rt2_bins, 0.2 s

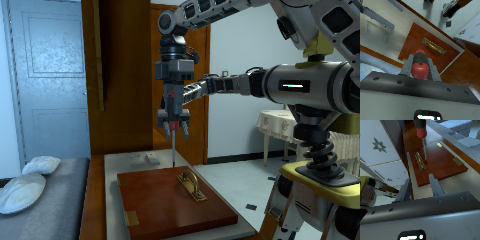R 396 -166 113, 12 90 -41, 99 -13 0, 45. L 442 -49 215, 0 0 -100, -30 95 0, 33. Base. Camera 619 563 298, -30 -94 -17, -95 30 0

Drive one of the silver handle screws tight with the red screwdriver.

0 128 128 128 128 128 128 150 128 131 128 128 128 203 255 128 128 128
